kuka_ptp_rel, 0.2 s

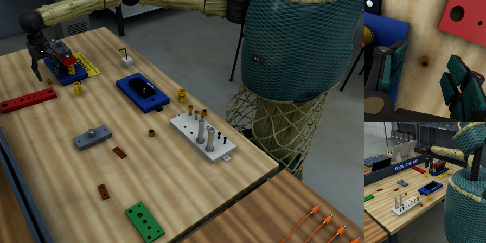R joints 91 61 91 70 -90 -91 -73, 837 -611 881, 0 0 -100, 99 -12 0, 62. Torso joints 548. Base. Camera 1162 624 1632, -50 -56 -67, -75 66 1

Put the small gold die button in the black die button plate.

PTP_REL {A1 -0.54, A2 -0.47, A3 -0.75, A4 -0.68, A5 -0.10, A6 0.83, A7 -0.20}
GRIP(26.0)
